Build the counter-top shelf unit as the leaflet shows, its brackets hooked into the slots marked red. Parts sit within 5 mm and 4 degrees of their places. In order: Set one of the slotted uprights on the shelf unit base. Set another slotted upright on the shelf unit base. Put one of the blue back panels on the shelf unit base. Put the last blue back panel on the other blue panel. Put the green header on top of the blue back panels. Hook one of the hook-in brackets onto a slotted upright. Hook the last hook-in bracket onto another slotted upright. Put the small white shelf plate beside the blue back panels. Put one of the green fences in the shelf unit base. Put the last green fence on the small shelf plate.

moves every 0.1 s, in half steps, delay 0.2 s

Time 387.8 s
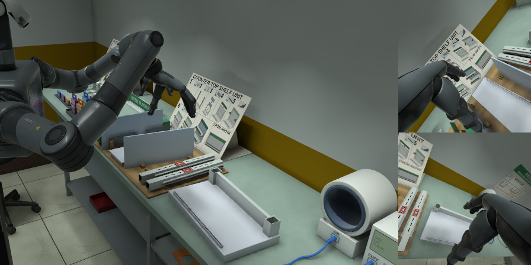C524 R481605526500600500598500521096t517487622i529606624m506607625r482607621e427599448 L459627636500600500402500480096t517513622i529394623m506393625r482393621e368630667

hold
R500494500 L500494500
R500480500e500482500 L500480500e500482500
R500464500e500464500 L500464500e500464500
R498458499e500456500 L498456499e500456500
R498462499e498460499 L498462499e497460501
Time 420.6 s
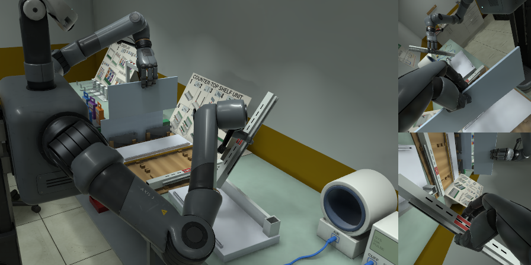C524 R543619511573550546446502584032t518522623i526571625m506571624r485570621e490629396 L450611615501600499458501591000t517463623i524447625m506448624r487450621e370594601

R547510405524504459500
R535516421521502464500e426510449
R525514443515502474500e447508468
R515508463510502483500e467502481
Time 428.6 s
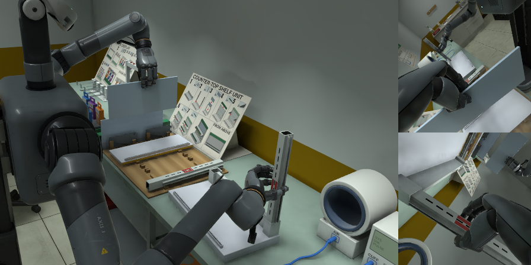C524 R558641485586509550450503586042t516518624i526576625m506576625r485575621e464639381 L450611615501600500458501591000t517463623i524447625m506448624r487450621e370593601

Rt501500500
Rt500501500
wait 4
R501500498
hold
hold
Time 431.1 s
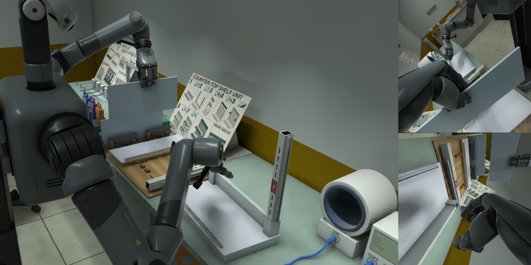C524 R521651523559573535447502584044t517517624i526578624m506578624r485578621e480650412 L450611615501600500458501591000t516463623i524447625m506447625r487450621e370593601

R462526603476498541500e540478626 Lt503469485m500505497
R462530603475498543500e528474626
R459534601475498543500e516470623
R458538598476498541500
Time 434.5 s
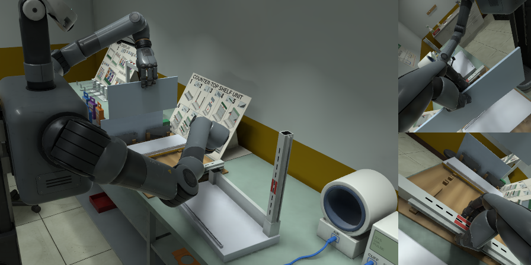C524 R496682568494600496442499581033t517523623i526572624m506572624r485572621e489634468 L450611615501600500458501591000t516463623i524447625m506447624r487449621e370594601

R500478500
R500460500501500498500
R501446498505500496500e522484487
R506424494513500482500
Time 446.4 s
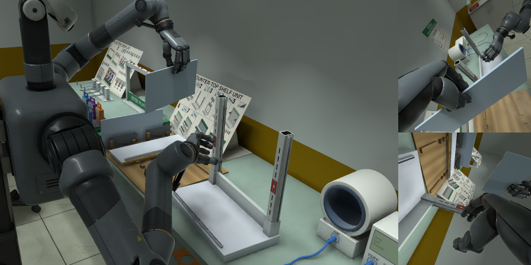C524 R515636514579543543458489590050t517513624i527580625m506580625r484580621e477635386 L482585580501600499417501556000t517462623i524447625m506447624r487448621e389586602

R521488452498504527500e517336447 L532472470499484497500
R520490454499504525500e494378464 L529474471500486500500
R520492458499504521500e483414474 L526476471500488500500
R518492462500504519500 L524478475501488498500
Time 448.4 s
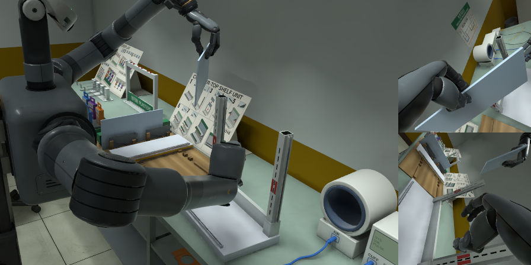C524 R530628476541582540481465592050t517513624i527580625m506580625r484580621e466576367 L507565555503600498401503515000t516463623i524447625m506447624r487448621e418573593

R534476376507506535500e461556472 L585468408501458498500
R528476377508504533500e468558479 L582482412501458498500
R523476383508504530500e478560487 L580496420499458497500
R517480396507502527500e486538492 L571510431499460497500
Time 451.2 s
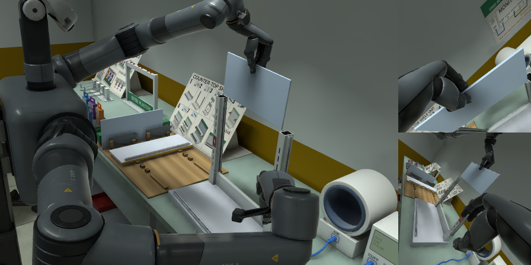C524 R539620427505587549506450587050t517513624i527580625m506580625r484580621e455592360 L540567520503600503410504457000t517463623i524447625m506447624r487448621e448559556

hold
hold
hold
L497498501
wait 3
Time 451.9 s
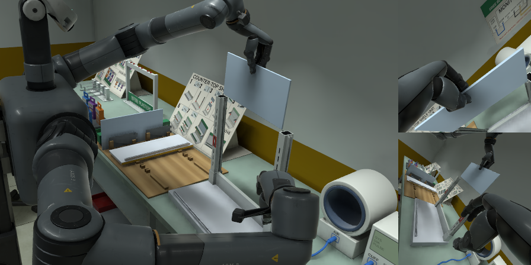C524 R539620427505587549506450587050t517513624i527580625m506580625r484580621e455592360 L540567520503600503410504457000t517463623i524447625m506447624r487448621e448559556

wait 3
L500498500500498500500
L500500500501498498500
L500502500
L499506502
L498508499
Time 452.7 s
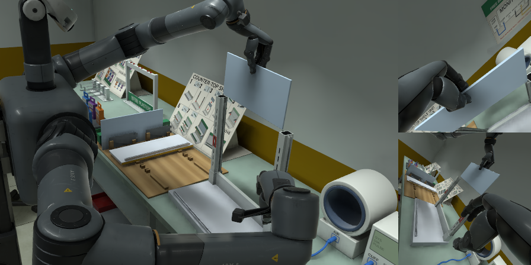C524 R539620427505587549506450587050t517513624i527580625m506580625r484580621e455592360 L540567520503600504410505456000t517463623i524447625m506447624r487448621e448560556

L500506496
L503502495
L503502495
L501504498e497496501
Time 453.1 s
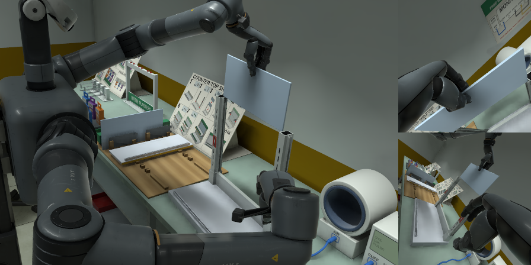C524 R539619427505587549506450587050t517513624i527580625m506580625r484580621e455592360 L541569520503600504410505456000t516463623i524447625m506447624r487448621e448560556

L498504499
hold
L497500501m500507496r500503499
L497500501500498500500
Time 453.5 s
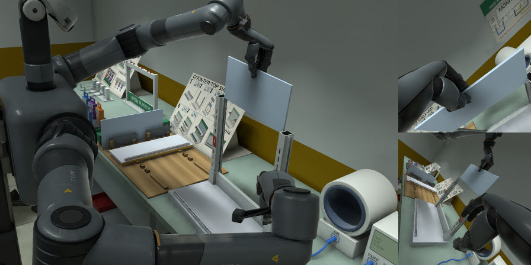C524 R539619427505587549506450587050t517513624i527580625m506580625r484580621e455592360 L541570519503600504410505456000t516463623i524447625m506447624r487448621e448560556

L497500501
L500502500500500500500
L498504503498502499500
L496506507
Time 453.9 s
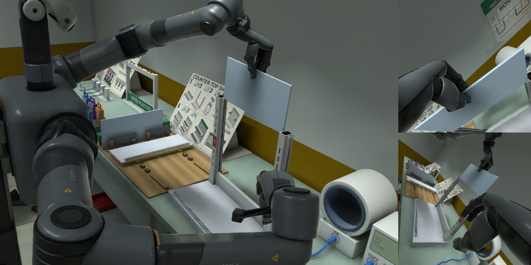C524 R539620427505587549506450587050t517513624i527580625m506580625r484580621e455592360 L541571519503600504411505455000t516463623i524447625m506447624r487447621e448560556

L493506508497500498500
L495504504r500504498
L497502501
hold
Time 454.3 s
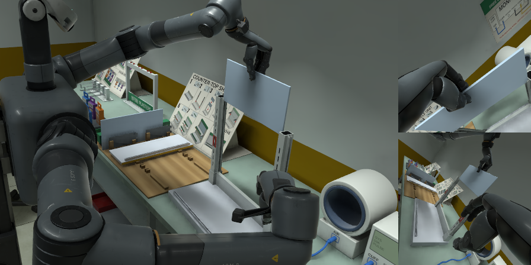C524 R539619427505587549506450587050t517513624i527580625m506580625r484580621e455592360 L540572521504600502410505456000t516463623i524447625m506447624r487447621e447562559

hold
hold
L499510502
L499524502
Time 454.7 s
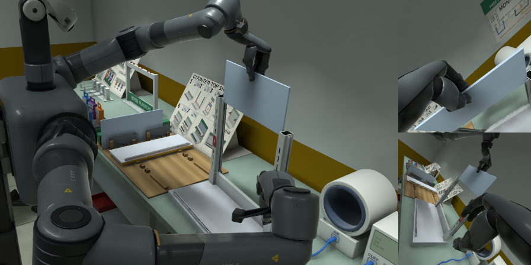C524 R539620427505587549506450587050t517513624i527580625m506580625r484580621e455592360 L540573521504600502410505456000t517463623i524447625m506447624r487448621e447562560

L500542500
L500558500
L500576500
L497588501e495538527
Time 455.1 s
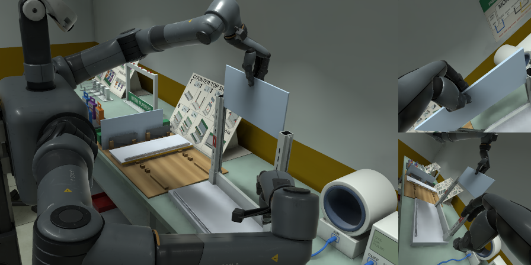C524 R539619427505587549506450587050t517513624i527580625m506580625r484580621e455592360 L540580521504600502410505456000t516463623i524447625m506447624r487448621e448567563

L497592501
L499590502
L498592499
L498592499
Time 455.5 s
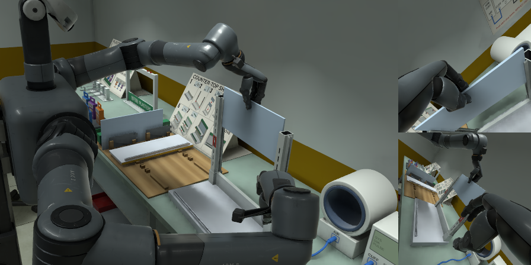C524 R539619427505587549506450587050t517513624i527580625m506580625r484580621e455592360 L540602521505600502410505456000t516463623i524447625m506447624r487448621e447576568

L500592500e499540509
L498592499e497536510
L497592501e498540508
L497586501e500540504
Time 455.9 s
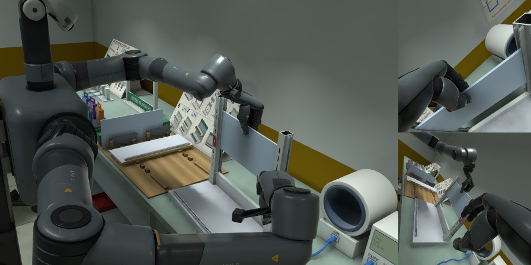C524 R539620427505587549506450587050t517513624i527580625m506580625r484580621e455592360 L540620521504600502410505456000t516463623i524447625m506447624r487448621e447585570

L498564499
L498540499
L500520500
L498510499
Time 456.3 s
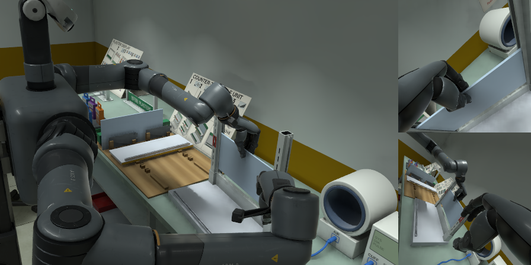C524 R539620427505587549506450587050t517513624i527580625m506580625r484580621e455592360 L540637521504600502410505456000t516463623i524447625m506447624r487448621e447592571

L497502501
hold
hold
hold
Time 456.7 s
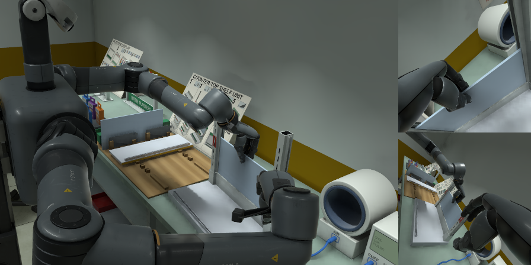C524 R539619427506587549506450587050t517513624i527580625m506580625r484580621e455592360 L540639521505600502410505456000t517463623i524447625m506447624r487448621e446593571

L500500500t502484494i499512495m500503498r500502499
Lt499500500i500501500m500501500r500501500
Lt500501500i500499500m500499500r500499500
Lt500501500i500499500m500498500r500498500
Lt500501500i500498500m500498500r500497500
Lt500502500i500498500m500497500r500497500
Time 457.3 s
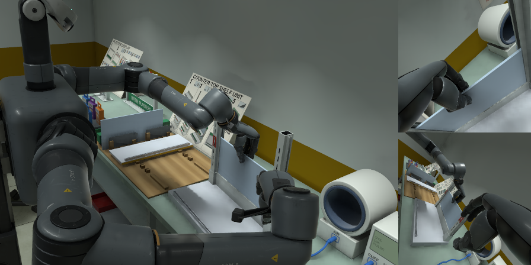C524 R539619427506587549506450587050t517513624i527580625m506580625r484580621e455592360 L540639521505600502410505456003t516465624i524445625m506446624r487446621e447593571

Lt500508500i501488500m500491500r499492500
Li501490500m500491500r499491500
Lt501504500r499492500
Li500498500
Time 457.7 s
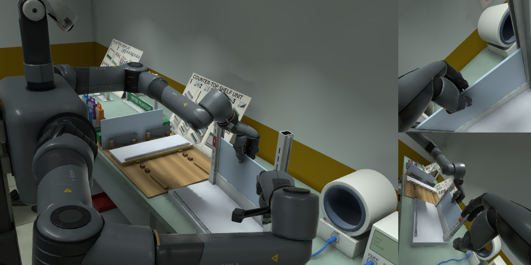C524 R539619427506587549506450587050t517513624i527580625m506580625r484580621e455592360 L540639521504600502410505456017t516471624i525437625m506438624r486439621e447593571

hold
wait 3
L498492499
L498480499
L496464500
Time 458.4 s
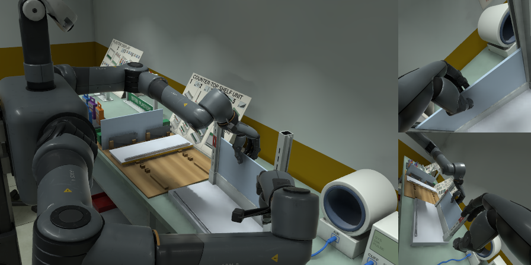C524 R539619427506587549506450587050t517513624i527580625m506580625r484580621e455592360 L540639521504600502410505456020t517472624i525434625m506435625r486435621e447593571

L487452499499504502500
L455446494499516502500e474472536
L417448495500530500500
L396458511500542500500
